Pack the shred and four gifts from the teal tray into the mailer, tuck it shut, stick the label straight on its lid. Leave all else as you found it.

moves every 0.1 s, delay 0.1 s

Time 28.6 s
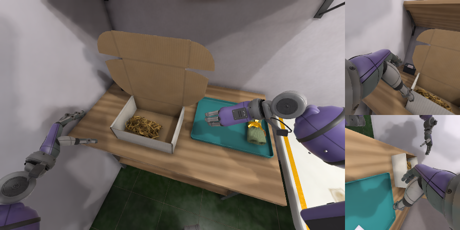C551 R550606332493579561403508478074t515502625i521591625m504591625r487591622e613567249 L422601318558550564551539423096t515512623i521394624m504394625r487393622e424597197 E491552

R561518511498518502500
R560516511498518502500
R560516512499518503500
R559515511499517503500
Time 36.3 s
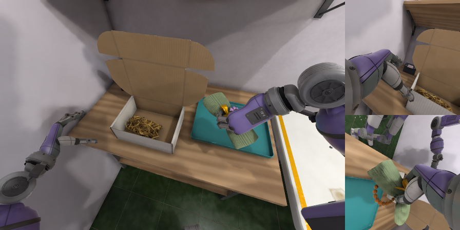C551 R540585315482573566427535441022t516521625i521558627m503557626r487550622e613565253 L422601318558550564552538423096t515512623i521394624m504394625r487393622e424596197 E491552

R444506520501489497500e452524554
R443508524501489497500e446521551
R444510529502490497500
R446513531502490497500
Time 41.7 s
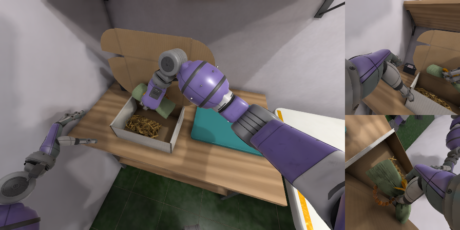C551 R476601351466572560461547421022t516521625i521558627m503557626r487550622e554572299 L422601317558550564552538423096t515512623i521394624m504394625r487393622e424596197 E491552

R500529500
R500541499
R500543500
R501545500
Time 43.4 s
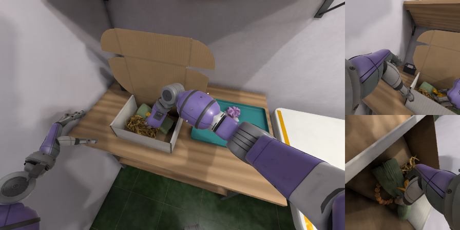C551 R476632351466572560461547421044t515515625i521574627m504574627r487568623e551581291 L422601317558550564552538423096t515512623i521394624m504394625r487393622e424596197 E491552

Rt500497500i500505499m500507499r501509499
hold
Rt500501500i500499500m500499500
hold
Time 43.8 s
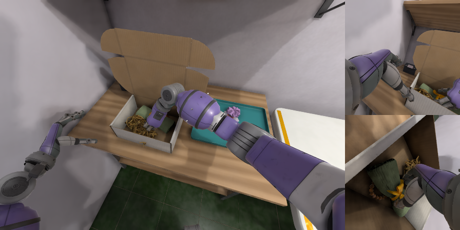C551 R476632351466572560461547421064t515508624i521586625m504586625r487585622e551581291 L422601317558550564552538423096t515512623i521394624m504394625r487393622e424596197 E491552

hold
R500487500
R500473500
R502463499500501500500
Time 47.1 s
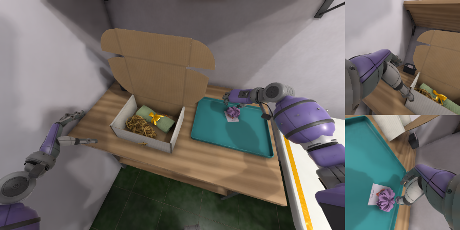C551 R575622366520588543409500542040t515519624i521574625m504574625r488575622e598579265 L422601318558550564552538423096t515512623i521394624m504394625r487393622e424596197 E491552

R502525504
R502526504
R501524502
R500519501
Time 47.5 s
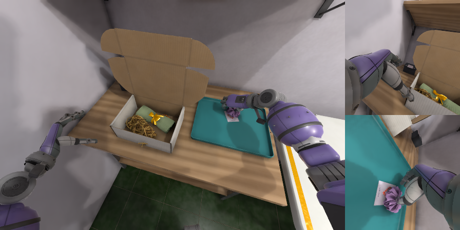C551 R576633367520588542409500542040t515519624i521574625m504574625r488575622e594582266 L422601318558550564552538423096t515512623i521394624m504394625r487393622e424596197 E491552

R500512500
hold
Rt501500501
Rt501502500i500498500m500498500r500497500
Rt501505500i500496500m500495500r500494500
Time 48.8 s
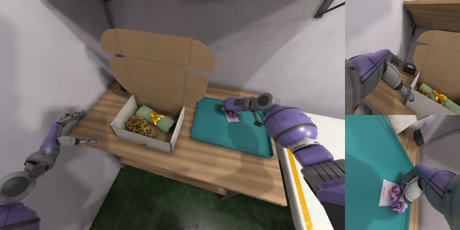C551 R576637367520588543409500542022t514528624i521567625m504562625r488561622e592583267 L422601318558550564552538423096t515512623i521394624m504394625r487393622e424596197 E491552

Rt501504500m500495500r500494500
Rt501504500m500495500r500494500
Rm500495500r500494499
Rt502504501m500495500r500494499
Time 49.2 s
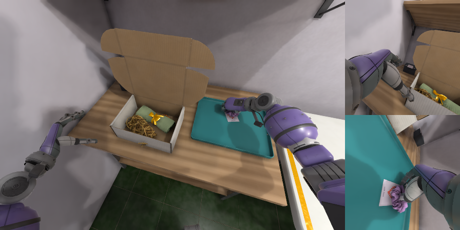C551 R576637367520588543409500542016t513531624i521568625m504557626r487553622e592583267 L422601318558550564552538423096t515512623i521394624m504394625r487393622e424596197 E491552

Rt502504501m500494500
Rt502505500m500494499r500498500
Rt502507499m500494499
Rt502507499
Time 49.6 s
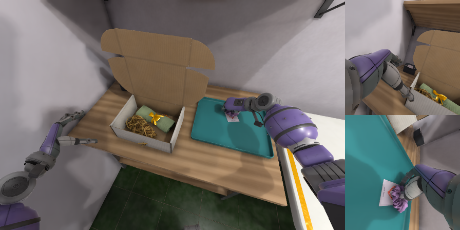C551 R576637367520588543409500542010t513534625i521568625m504551626r487547621e592583267 L422601318558550564552539423096t515512623i521394624m504394625r487393622e424596197 E491552

Rt502507499
Rt501503499i500499500r500505500
Rt502508498i500496500m501495498
Rt502512496i500494499m501494497
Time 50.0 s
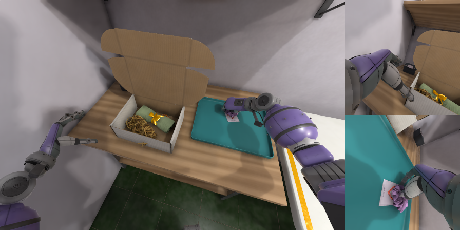C551 R576637367520588543409500542007t514537625i521568625m503550627r487548621e592583267 L422601318558550564552538423096t515512623i521394624m504394625r487393622e424596197 E491552

Ri500494499
Rt501507498i500497499
Rr500499500
Rt500506498
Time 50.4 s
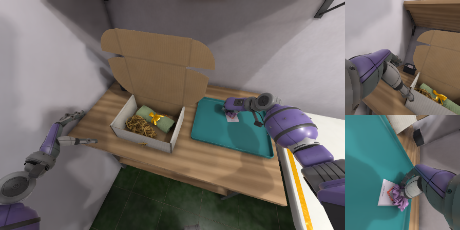C551 R576637367520588543409500542000t516541624i521563625m504550627r487552621e592583267 L422601318558550564552538423096t515512623i521394624m504394625r487393622e424596197 E491552

Rt500508498i500499500
R500500500t500509497i500498500m500493497
R500492500t500510496i500497499
R500482500m501493496
R500472500t499508497r500499500
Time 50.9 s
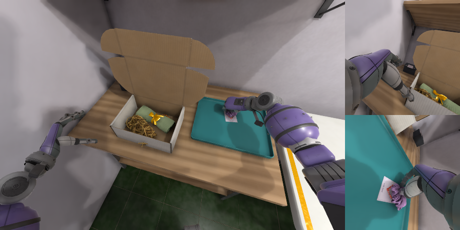C551 R576634367520588543409500542000t518545623i521562624m503549627r487551621e593583267 L422601318558550564552538423096t515512623i521394624m504394625r487393622e424596197 E491552

R500467500
R500462500
R500460501
R500465500e506492503
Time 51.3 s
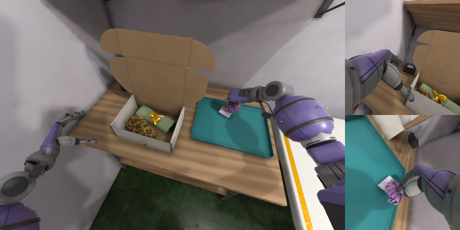C551 R576620367520588543409500542000t519548622i521562624m504546624r487550621e597579266 L422601318558550564552539423096t515512623i521394624m504394625r487393622e424596197 E491552

R500472500
R500486500
hold
R500500500
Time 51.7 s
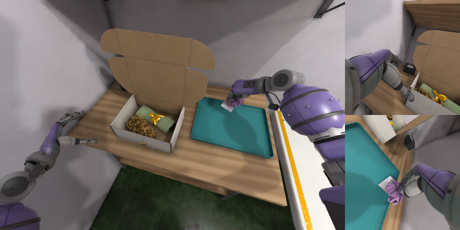C551 R576611367520588543409500542000t519548622i521562624m504546624r487550621e599576267 L422601318558550564552539423096t515512623i521394624m504394625r487393622e424596197 E491552

hold
hold
R494496487500499500500
R488493473500498500500
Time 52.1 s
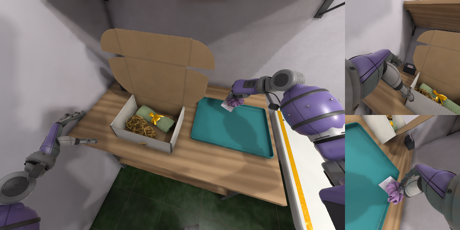C551 R576611367520588543409500542000t519548622i521562624m504545624r487550621e599576267 L422601318558550564552538423096t515512623i521394624m504394625r487393622e424596197 E491552

R482489460500497500500
R478487454500496500500
R472484451499495500500
R468482455499495501500
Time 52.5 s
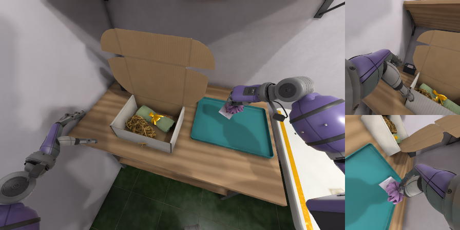C551 R567606350518588544407500537000t519548622i521562624m504545624r487550621e605575256 L422601318558550564552539423096t515512623i521394624m504394625r487393622e424596197 E491552

R464479460499495501500
R459478465500495500500e500502495
R454477471500495500500e493506508
R451479478499495500500e487509519
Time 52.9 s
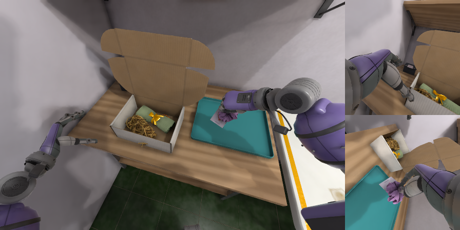C551 R551597334515588545405500531000t519548622i521562624m504545624r487550621e608574249 L422601318558550564552538423096t515512623i521394624m504394625r487393622e424596197 E491552

R447481486499494500500e480511531
R445485493500494501500e471514537
R443489498500495501500e463517540
R442493503500495500500e456516540
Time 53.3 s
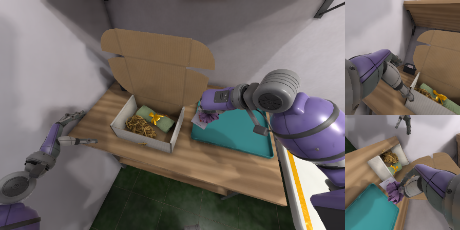C551 R529590328511588546403500523000t519548622i521562624m504545624r487550621e600579260 L422601318558550564552538423096t515512623i521394624m504394625r487393622e424596197 E491552

R442499508500495500500e453514537
R442503511500495501500e451511531
R444508513500496501500
R445511516500496500500
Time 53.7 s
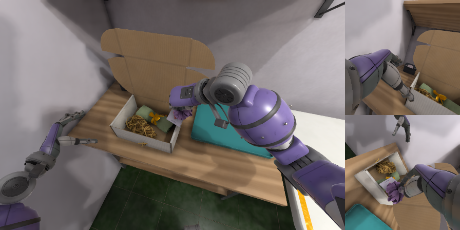C551 R505589332508588546401500517000t519548622i521562624m504545624r487550621e581585276 L422601318558550564552538423096t515512623i521394624m504394625r487393622e424597197 E491552

R447517517500496500500
R448519518500496501500
R450522519500497501500
R452524520501497501500
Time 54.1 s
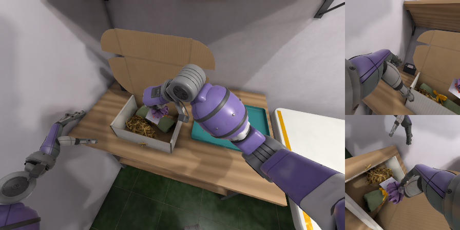C551 R482596339506589546401501512000t519549622i521562624m504545624r487550621e562586284 L422601318558550564552538423096t515512623i521394624m504394625r487393622e424596197 E491552

R462525516501497501500
R474523511e486496507
R488514505e498495506
R497506503
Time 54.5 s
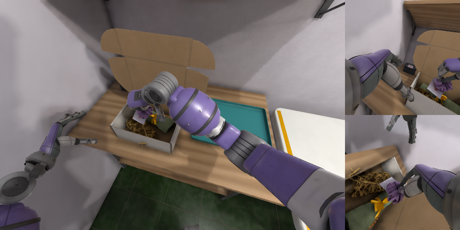C551 R468605345505588547400501509000t519549622i521562624m504545624r487550621e550585287 L422601317558550564552538423096t515512623i521394624m504394625r487393622e424596197 E491552

hold
hold
hold
hold
R501513500
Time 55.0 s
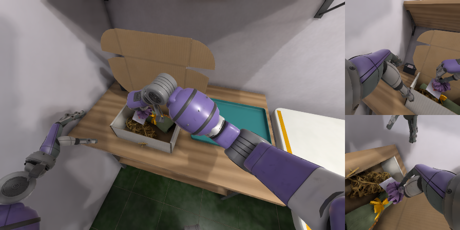C551 R467606345504588547400500509000t519549622i521562624m504545624r487550621e550585288 L422601318558550564552538423096t515512623i521394624m504394625r487393622e424596197 E491552

R501527500
R501536499
R500534500
R500531500
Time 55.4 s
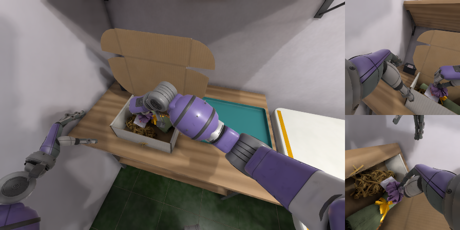C551 R468615345504588547400500509000t519549622i521562624m504545624r487550621e551587285 L422601318558550564552538423096t515512623i521394624m504394625r487393622e424596197 E491552

R499523500
R500514499
hold
hold
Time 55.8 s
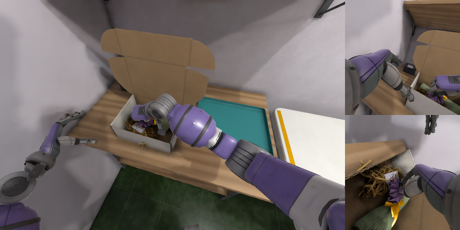C551 R467625345504588547400500509000t519549622i521562624m504545624r487550621e551589282 L422601318558550564552538423096t515512623i521394624m504394625r487393622e424596197 E491552

hold
Rt497500500i500498500m500501500r500502500
Rt496489502i500503501m499511502r500510501
Rt496477503i500508501m500518501r500518501
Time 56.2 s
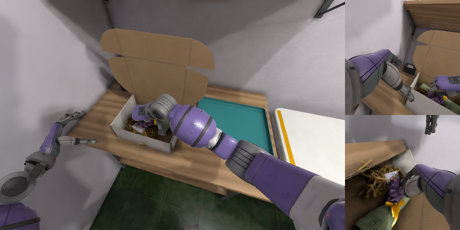C551 R468625345504588547400500509000t519548622i521563625m504547625r487551621e551589282 L422601318558550564552538423096t515512623i521394624m504394625r487393622e424596197 E491552

Rt496475502i500509501m500520500r500519500
Rm501515499
Ri500503500m500510500
Rr500502500
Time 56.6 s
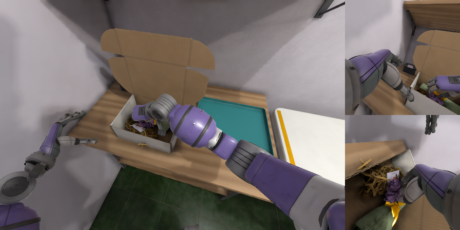C551 R468625345504588547400500509033t515523624i521571626m504569625r487572622e551589282 L422601318558550564552538423096t515512623i521394624m504394625r487393622e424596197 E491552

hold
hold
hold
R500493500
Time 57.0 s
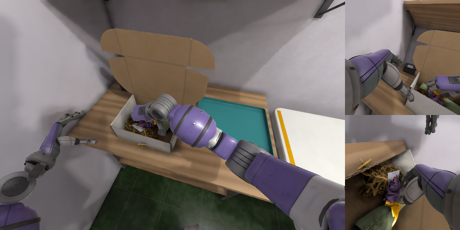C551 R468625345504588547400500509037t515521624i521572625m504572625r487573622e551589282 L422601318558550564552538423096t515512623i521394624m504394625r487393622e424596197 E491552

R500479500
R500469501
R500466500
R500474500
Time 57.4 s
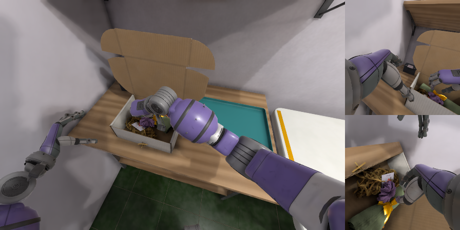C551 R468616345504588547400500509037t515521624i521572625m504573625r487573622e551588284 L422601318558550564552539423096t515512623i521394624m504394625r487393622e424596197 E491552

R500486500
hold
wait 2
Rt500499500i500502500m500499500
Rt500492502i499510502m500492496r500495498
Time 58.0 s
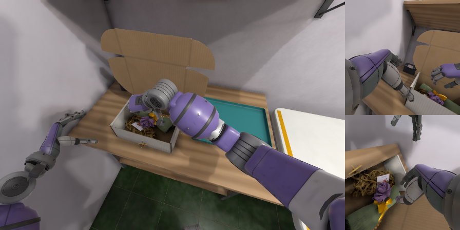C551 R468611345504588547400500509037t515521624i521572625m504572625r487573622e551586286 L422601318558550564552538423096t515512623i521394624m504394625r487393622e424596197 E491552

Rt500481501i497521501m501478479r501481486
Rt500473499i495527498m502473459r502470467
Rt500476497i495522496m502482461r502475454
Ri497512497r502490463
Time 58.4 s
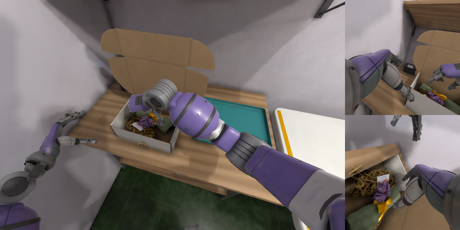C551 R468611345504588547400500509059t515498625i517598626m505545592r489545596e551586286 L422601318558550564552538423096t515512623i521394624m504394625r487393622e424596197 E491552

Rm500500489r501499480
Rm500500495r500500493
Rm500500497
Rm500500499r500500499
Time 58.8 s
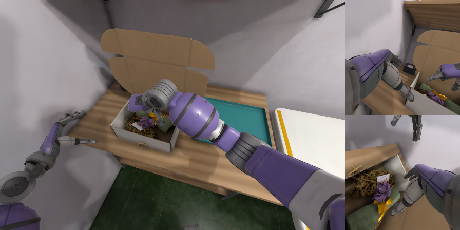C551 R468611345504588547400500509071t515488623i515606623m506543575r490540567e551586286 L422601318558550564552538423096t515512623i521394624m504394625r487393622e424596197 E491552

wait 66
R496500496494501501500t500507502i500492502
R493500492488503502500t500513502i500486502
R490500488484505503500t500516501i500484501
R488501485480507504500i500488500e488495505
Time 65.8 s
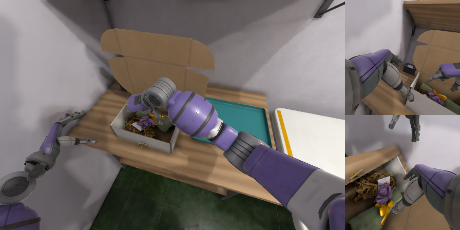C551 R466611343503592539401499511061t515495625i515598625m506543575r490540566e549586287 L422601318558550564552539423096t515512623i521394624m504394625r487393622e424596197 E491552

R488501484478507504500t500509500i500490500e490492508
R488501484477507504500t500505500i500495500e489494506
R488501485478507505500t500502500i500499500
R488503484478507505500t500511499i500490499m500500498r500500499
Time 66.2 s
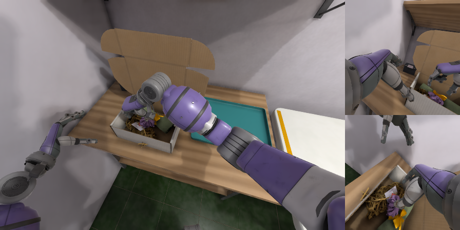C551 R461612336500599510402498521040t515508625i515583625m506543575r490540566e544583289 L422601318558550564552538423096t515512623i521394624m504394625r487393622e424596197 E491552

R489511485480506504500t500500499i500499500m500500499r500500499
R490521486483505503500t500504500i500495500
R493531490490503502500t500497500i500504500m500500501r500500501
R497536494
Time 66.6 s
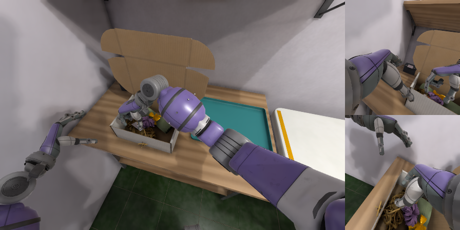C551 R456616329494598482405500530034t515512624i515579625m506543573r490540565e539585287 L422601318558550564552538423096t515512623i521394624m504394625r487393622e424596197 E491552

R500533498
R500527499
R499522500
R500519500
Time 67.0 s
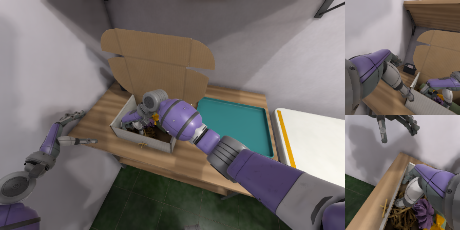C551 R455629327493597478405500531037t515511624i515582625m506543574r490540566e537588284 L422601318558550564552538423096t515512623i521394624m504394625r487393622e424596197 E491552

R502511504
R504506508
R505502512
R506500513
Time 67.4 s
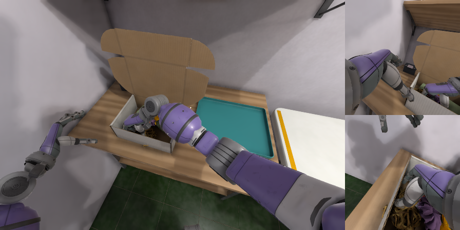C551 R456635328493597479405500531037t515511624i515582625m506543574r490540566e537588283 L422601318558550564552539423096t515512623i521394624m504394625r487393622e424596197 E491552

R506499512
R505497509
R502488503
R500477498
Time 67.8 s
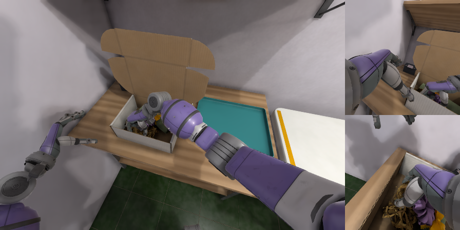C551 R458635333493597479405500531037t515511624i515582625m506543574r490540566e536586286 L422601318558550564552538423096t515512623i521394624m504394625r487393622e424596197 E491552

R500463494
R501453492
R503453492
R503460493
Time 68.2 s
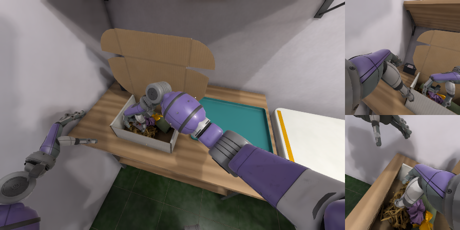C551 R458620331493598479405500531037t515511624i515582625m506543574r490540566e539585287 L422601318558550564552539423096t515512623i521394624m504394625r487393622e424596197 E491552

R501475496499500500500
hold
R500499500
hold
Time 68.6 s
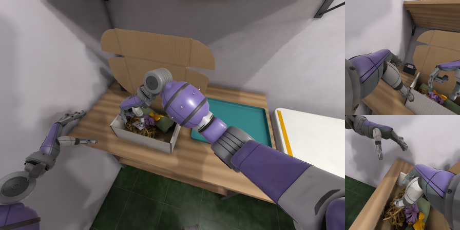C551 R459609329493597479405500531037t515511624i515582625m506543574r490540566e540583289 L422601318558550564552538423096t515512623i521394624m504394625r487393622e424596197 E491552

hold
Li499500500m500507500r500502500
Li497500500m500533494r500520501
Li495500500m501555473r501551487
Lm502549457r502561457
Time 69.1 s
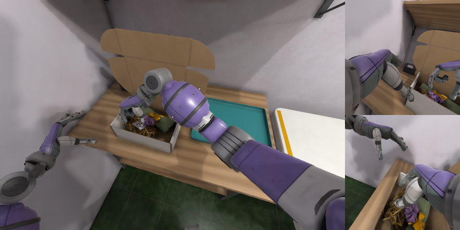C551 R459609329493597478405500531037t515511624i515582625m506543574r490540566e540583289 L422601318558550564552538423096t515512623i520394624m504407625r487400622e424596197 E491552

Li497500500m502525462r502540448
Lm501507480r502513465
Lm500502493r501501488
Lm500501495r500500495
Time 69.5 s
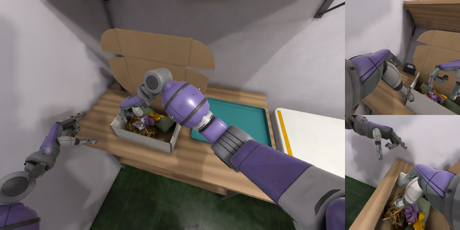C551 R459609329493597478405500531037t515511624i515582625m506543574r490540566e540583289 L422601318558550564552538423072t515512623i515395624m506456580r490460572e424596197 E491552

Lr500499496
Le481490495
Lr500500499e463478491
Le457472492
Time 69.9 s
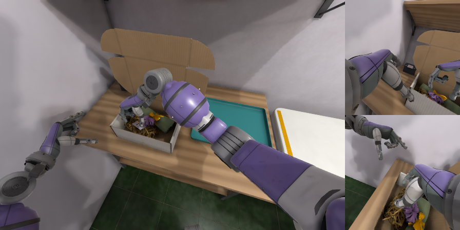C551 R459609329493597478405500531037t515511624i515582625m506543574r490540566e540583289 L422601318558550564552539423072t515512623i515395624m506457575r490460566e421595196 E491552

Le462473496
Le468476499
Le476481501
Le481485502
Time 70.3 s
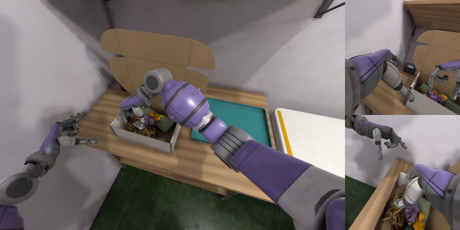C551 R459609329493597478405500531037t515511624i515582625m506543574r490540566e540583289 L422601318558550564552538423072t515512623i515395624m506457575r490460566e405584194 E491552

Le487489502
R500500500 Le491491502
hold
Le494495501
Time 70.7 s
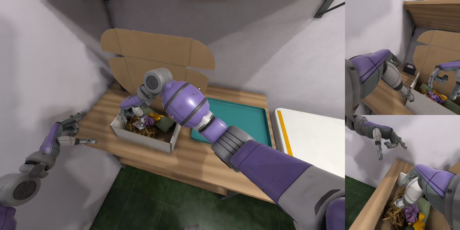C551 R459609329493597479405500531037t515511624i515582625m506543574r490540566e540583289 L422601318558550564551539423072t515512623i515395624m506457575r490460566e399579195 E491552

hold
Le495495501
hold
hold
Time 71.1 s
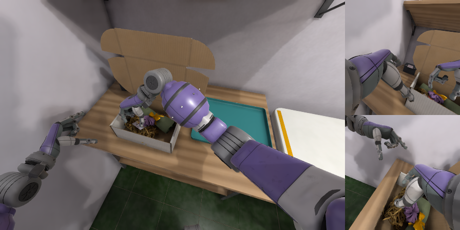C551 R459609329493597478405500531037t515511624i515582625m506543574r490540566e540583289 L422601318558550564552539423072t515512623i515395624m506457575r490460566e397577195 E491552

Le496497501
hold
hold
Le497497501
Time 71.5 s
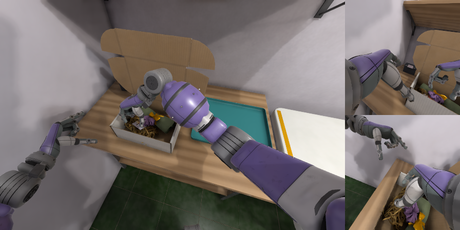C551 R459609329493597478405500531037t515511624i515582625m506543574r490540566e540583289 L422601317558550564551539423072t515512623i515395624m506457575r490460566e396576196 E491552

hold
hold
R506499500498506503500t500504500i500497500e513502499 L501499501500499498500t500497501i500508502e499499502
R514497500496513506500t500506500i500495500e527505496 L503499503500498497500t500491501i500513501e501501502
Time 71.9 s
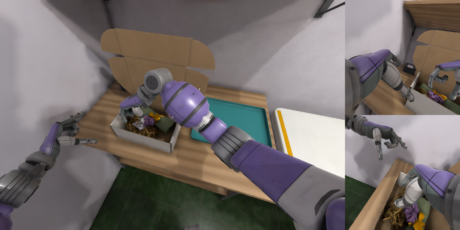C551 R459609329493597478405500531037t515511624i515582625m506543574r490540566e540583289 L422601317558550564551538423072t515512623i515395624m506457575r490460566e395575196 E491552

R523497500494520509500i500495500e541508491 L505498504500497496500t500489501i500515501e504506502
R527496498493524512500t500504500i500495500e543514481 L507499505500496494500t500489500i500511500e508510502
R530496497491527513500t500499500i500499500 L507498506501495493500t500488500i500512500e510513503
R530495498491528514500t501510499i501489499m500500499r500500498 L508498507501495492500t500487500i500512500e513515503
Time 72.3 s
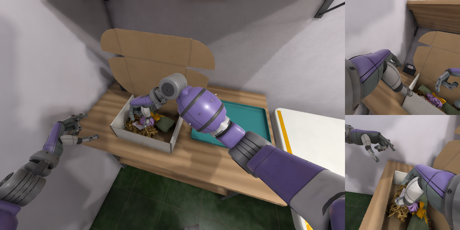C551 R467608329475594476417492555028t515517624i515576625m506543574r490540566e555587285 L423600319559546566557535426051t515500624i515412625m506457575r490460566e397577197 E491552

R530495498491528514500t500501500i500499500m500501500r500500499 L509498508501494491500t500487500i500510500e515516504
R530495498491528515500t500508499i500492499m500500499 L510497509500493490500t500489500i500505500e518518505
R530497497492528515500t499498501i499504501m500500501r500500501 L510497509500493489500t500497500i500505499m500500499e520519505
R531497497492528516500 L511497509501493489500t501484498i502519496m500500497r500500498e522519506
